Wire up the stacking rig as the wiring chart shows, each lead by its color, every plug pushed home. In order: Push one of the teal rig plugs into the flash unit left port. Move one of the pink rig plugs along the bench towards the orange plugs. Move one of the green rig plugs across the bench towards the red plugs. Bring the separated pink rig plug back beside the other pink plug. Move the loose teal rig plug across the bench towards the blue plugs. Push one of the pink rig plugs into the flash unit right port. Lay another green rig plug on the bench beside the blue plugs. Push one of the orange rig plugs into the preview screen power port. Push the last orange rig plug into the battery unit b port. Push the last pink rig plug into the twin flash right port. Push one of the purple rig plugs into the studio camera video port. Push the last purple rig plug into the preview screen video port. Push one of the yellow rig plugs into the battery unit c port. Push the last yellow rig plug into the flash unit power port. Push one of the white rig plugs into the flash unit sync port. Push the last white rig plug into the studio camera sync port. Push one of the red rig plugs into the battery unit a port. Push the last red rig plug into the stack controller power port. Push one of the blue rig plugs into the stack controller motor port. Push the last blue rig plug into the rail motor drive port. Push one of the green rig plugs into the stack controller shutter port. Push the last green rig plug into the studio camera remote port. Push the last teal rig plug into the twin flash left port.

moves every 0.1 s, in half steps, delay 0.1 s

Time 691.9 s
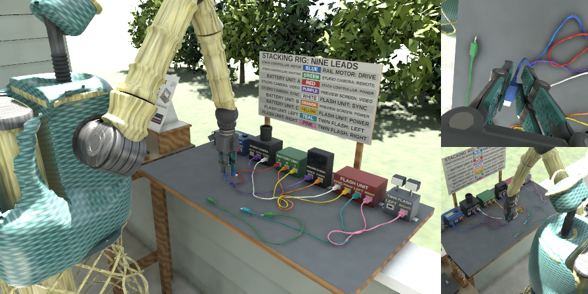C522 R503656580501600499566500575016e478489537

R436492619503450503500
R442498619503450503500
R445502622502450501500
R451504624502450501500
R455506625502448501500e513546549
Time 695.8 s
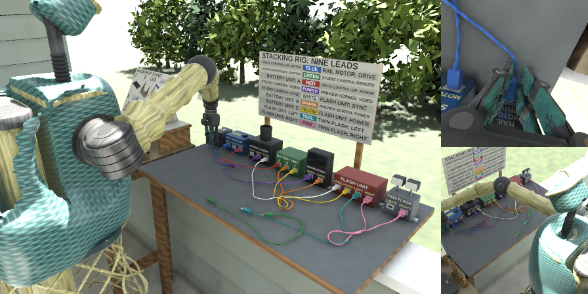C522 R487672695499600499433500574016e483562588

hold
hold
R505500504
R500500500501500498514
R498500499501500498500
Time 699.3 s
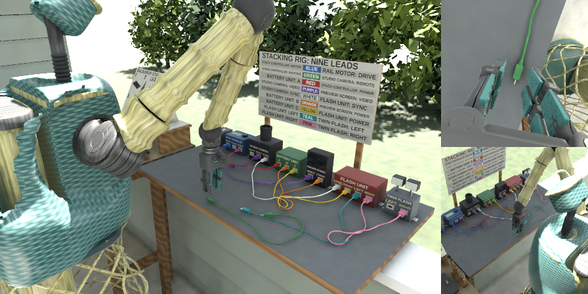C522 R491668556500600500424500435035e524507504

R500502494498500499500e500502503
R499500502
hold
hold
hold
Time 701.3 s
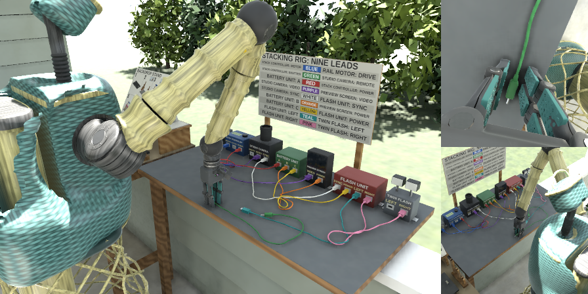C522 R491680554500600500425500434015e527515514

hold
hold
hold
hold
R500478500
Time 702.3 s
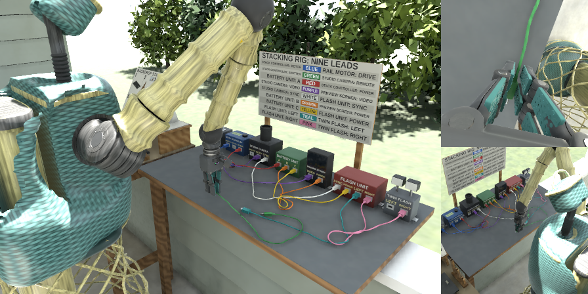C522 R491663555500600501424501435012e521502497

R505426565499526502500e484478476
R505428592500538500500e480482504
R506432609500544500500e475484529
R506436616500548500500e471486546
R506446619500550500500e469490560
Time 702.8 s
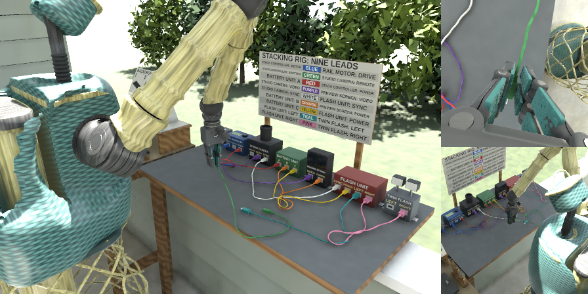C522 R492643576500600500408500462012e515497500

R507458623500552500500e467494572
R508476626503552500500e465502586
R508494626503552500500e464510596
R507512623501552498500e464522606
R507530623501552498500
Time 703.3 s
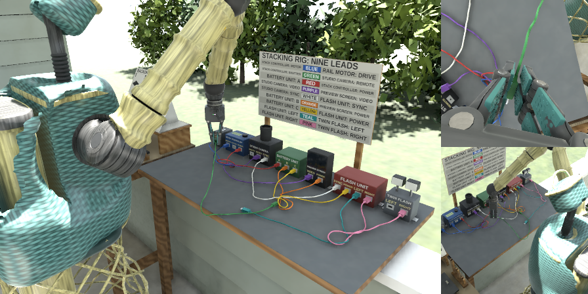C522 R494636610500600499401500510012e506499524

R507548620503550500500
R508560616503548500500
R511570610503546497500
R512576608503546497500e471576604
R513580604503540497500
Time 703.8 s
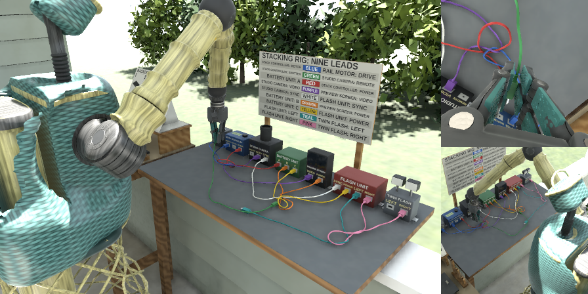C522 R497651641500600499416500554012e497515555

R520580594501534498500
R524574576503526500500
R528562556504516498500
R525548535503508497500
R520534520
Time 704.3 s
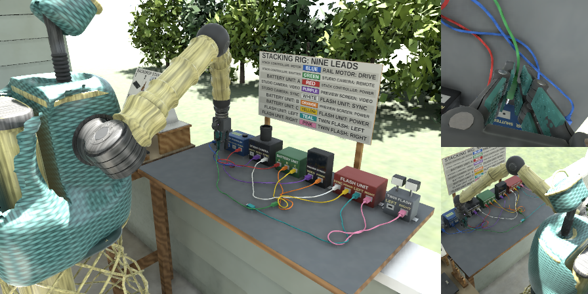C522 R502669663499600499432500573012e495536571

R512518508
R506506500
hold
hold
R505500507
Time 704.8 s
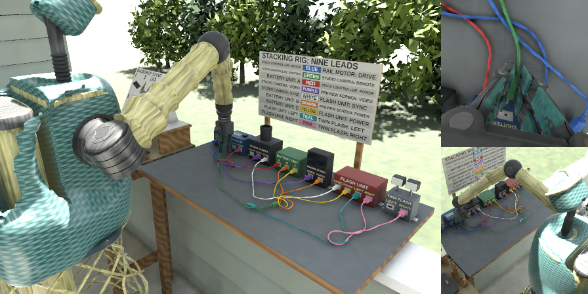C522 R504673664500600500432500573012e495538572

R510498516
R511498518
R510500516
R509500513
R511500509e511514499
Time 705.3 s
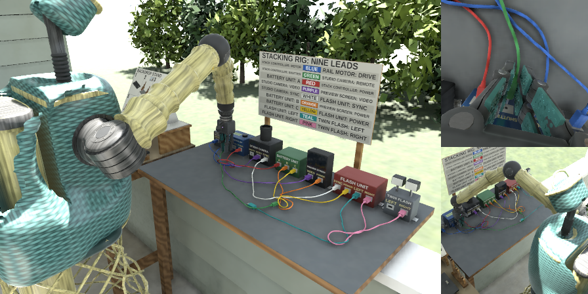C522 R507673668500600500432500573012e496542574

R511498509e510510498
R509500508
R511500509
R511498509
R512498510
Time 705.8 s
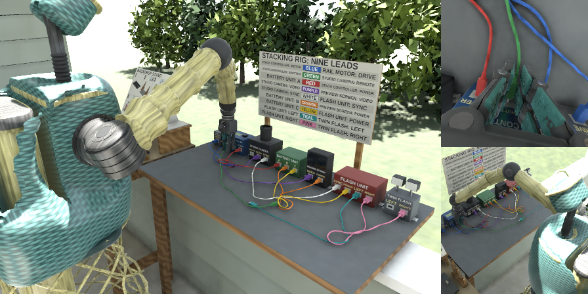C522 R509673671500600499432500573012e498545574

R512498510
R514498512
R517500514
hold
hold
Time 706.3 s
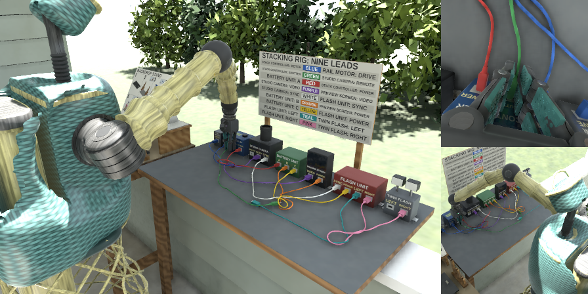C522 R510673672499600499432500573012e498547575

R506498502
R501498498503500497514
R500498497
hold
hold
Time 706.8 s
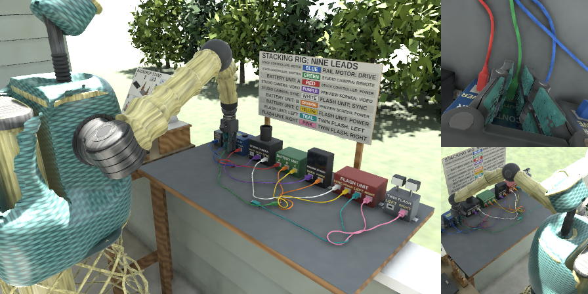C522 R510673671500600500432500573026e497545574

R498496499
R494482495
R489464488500500500509
R491458471
R499458452500504500500
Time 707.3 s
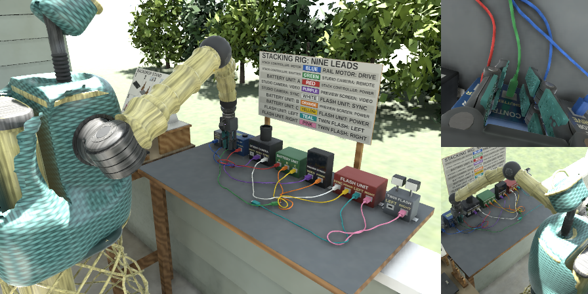C522 R509667669501600500432500573035e496538571

R516464424499508502500
R530464399499510502500e530428428
R534464384499510502500e534426418
R537464378499510502500e528428416
R538468377499512502500e524432415
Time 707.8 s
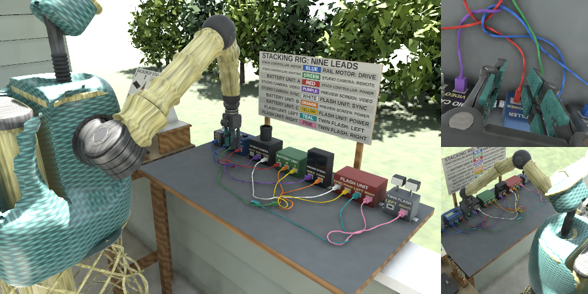C522 R515657645500600500438500578035e502518553

R539474375499512502500e524438415
R539482375499512502500e521448418
R541490374497512500500e520456419
R538500374497512500500e521464423
R539506375497512500500e520468428
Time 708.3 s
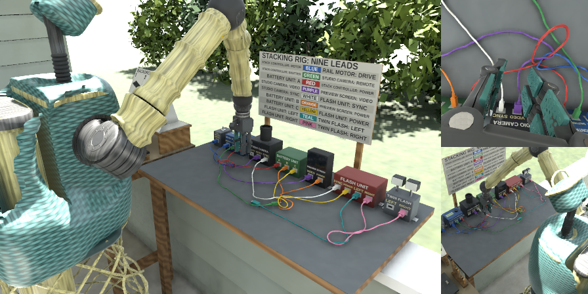C522 R526652611500600501447499585035e508504530

R541516374497512500500e519476432
R539522375498512499500e521484436
R537528378500510500500e521490442
R537534378499510502500e523496446
R538538380497512500500e525502450
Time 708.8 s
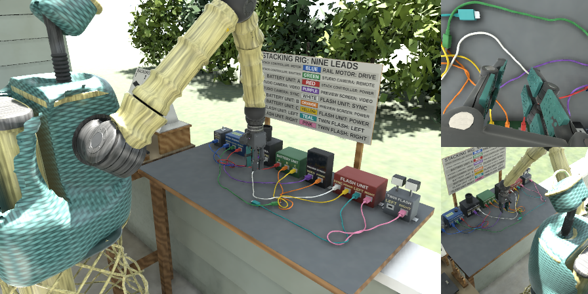C522 R536658577500600501456499590035e514500512

R539538385498512499500e524504454
R531534400498510499500e521506463
R523528419498506499500
R517524443497504500500
R512518465
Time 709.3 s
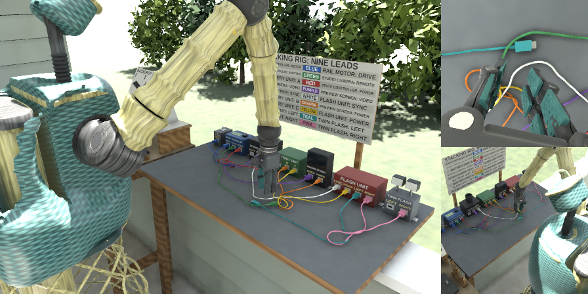C522 R544667550500600501464499593035e521502501

R504510483498502499500
hold
hold
hold
R504516501496500507486
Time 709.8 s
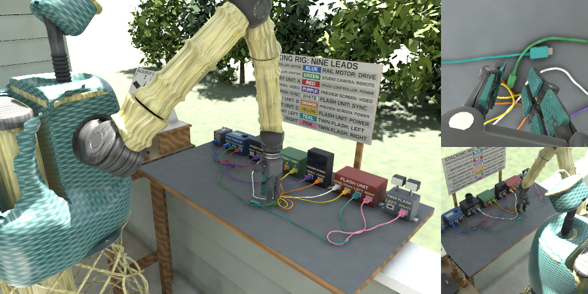C522 R545669547500600500465500594035e521503502

R507530504495500515500
R506534502497500513500
R502528501498500506500
R496520502
R494516500
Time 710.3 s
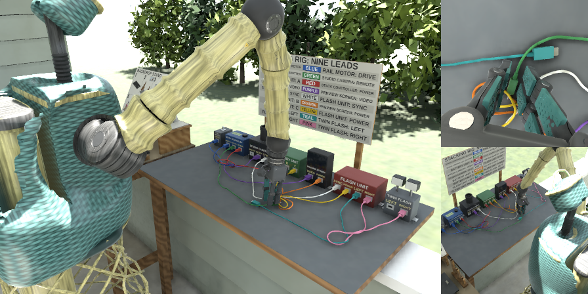C522 R547676547492600497465500594021e529511501

R498512499
R500508500
hold
hold
R497498500500500500479
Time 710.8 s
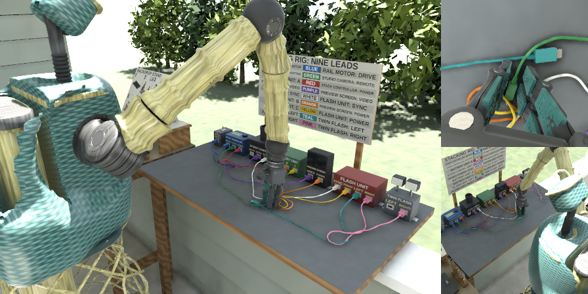C522 R546679547492600497465500594021e529512502

hold
hold
R500500500
hold
hold
R484486494
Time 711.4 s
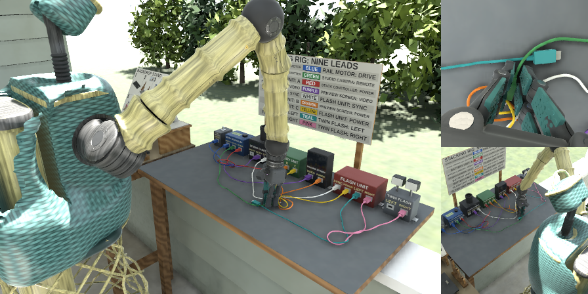C522 R546679547492600497465500594012e530512502

R467468490
R456438493e461448474
R454416505500496500500e454438465
R460414537500490500500e452444479
R467420572500488497500e456458502
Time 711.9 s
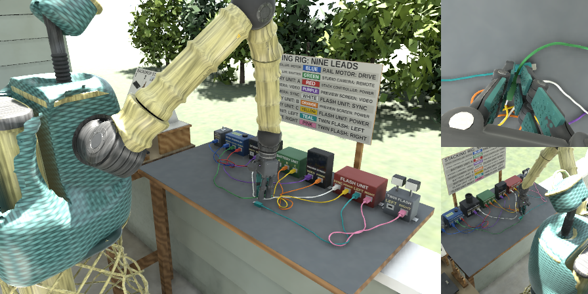C522 R537664547493600498463500593012e519499497

R469428600500484497500e462472523
R469436616501482498500e467482538
R469448624501482498500e475494550
R471460628503482497500e482504558
R471478634503482497500e487516573
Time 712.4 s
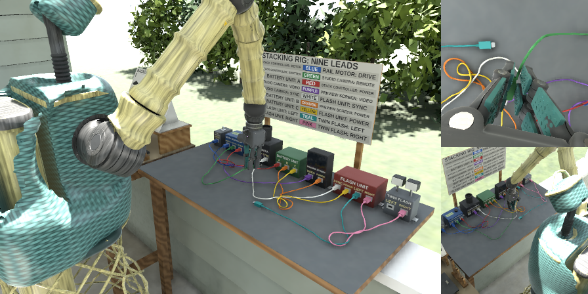C522 R528647576496600497449501586012e510495509

R472496637504484498500
R474514637504484498500
R477528634504486498500
R477540631504486498500e494560598
R479550625504488498500e495566594
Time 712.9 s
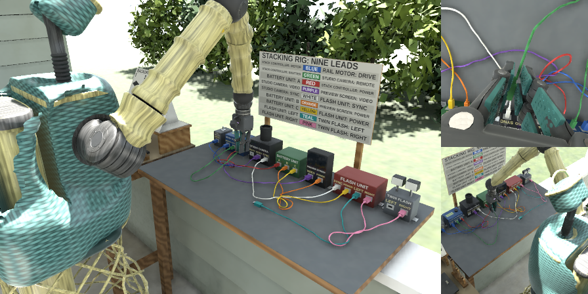C522 R521649613498600498437501578012e507506534

R486558604504490498500e498568585
R496564581503494497500e501568572
R513570561
R527572545504498498500
R531556532
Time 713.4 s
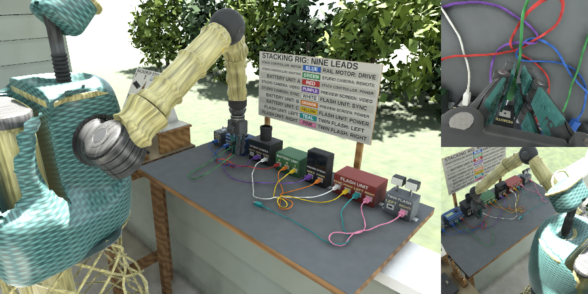C522 R520665637500600499432501573012e508525553

R526536522
R516514512
R506504502
R501500498
hold
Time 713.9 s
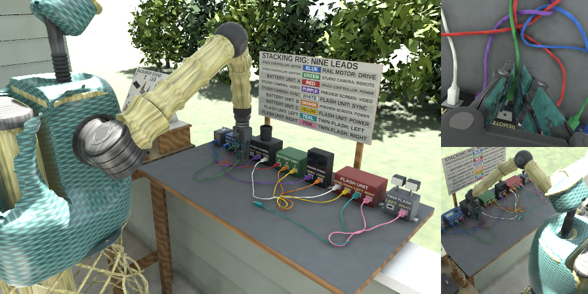C522 R524672641500600500432500573012e510530556

hold
hold
R500500503
R503498505
R503498508
R505500510
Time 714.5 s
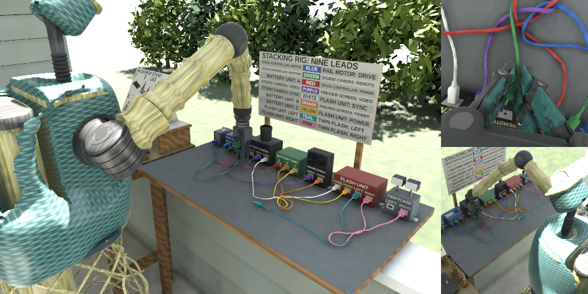C522 R525672642500600500432500573012e510531556

R505500510
R505498510
R503498508
R505500507
R506500508
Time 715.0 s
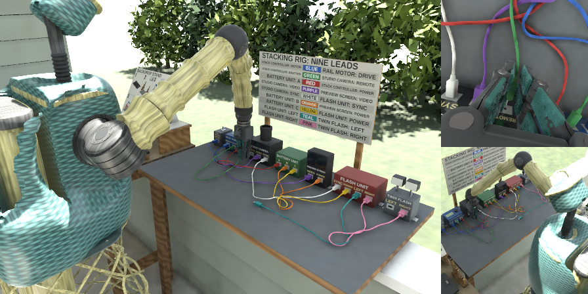C522 R527672644500600500432500573012e510533557

R508500509
R506498508
R506498505
R508498507
R509500508
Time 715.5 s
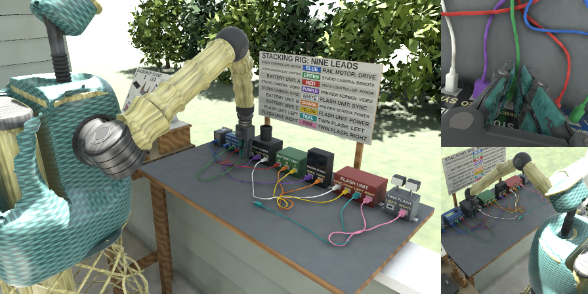C522 R528672646500600500432500573012e511535558

R509498508
R509498508
R509500508
R512500510
R514500512
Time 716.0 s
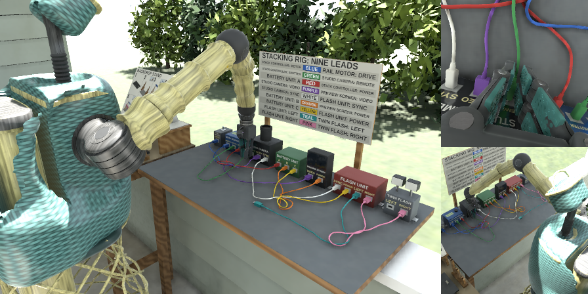C522 R530672647499600499432500573012e511536558

R515500513
R512500510
hold
hold
R505500504
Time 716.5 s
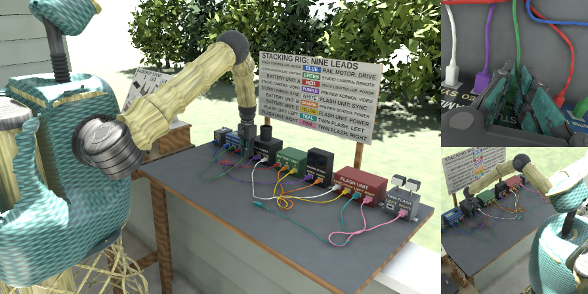C522 R530672648499600499432500573012e512537559

R500500500503500497514
R498500499501500498500
hold
hold
R498496499e504498495
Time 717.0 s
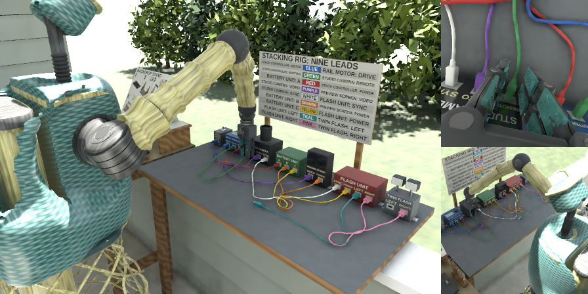C522 R530672648500600500432500573026e511536558

R494482495e502486489
R488468487500500500514
R488466474500494500500
R493472459500484500500
R502486436500470500500
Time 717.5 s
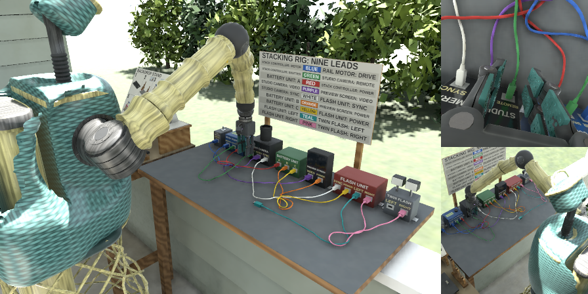C522 R528665642500600500428500569040e512529553

R508494414500460500500
R509498394499450502500e547472419
R510498387499444502500e553476408
R511502383499442502500e550480406
R513504384499444502500e544484406
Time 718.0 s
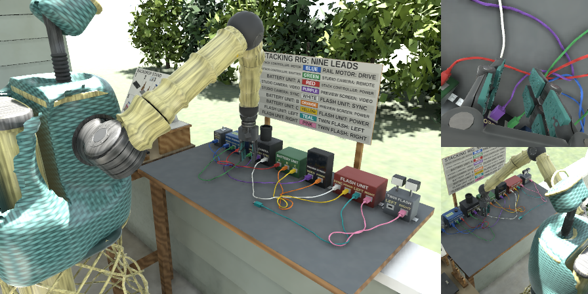C522 R531665615500600501404500529040e523521531

R513504384497444500500e544488400
R513502384498442499500
R513504384500442500500
R513504384499442502500
R513504384497442500500e535504390
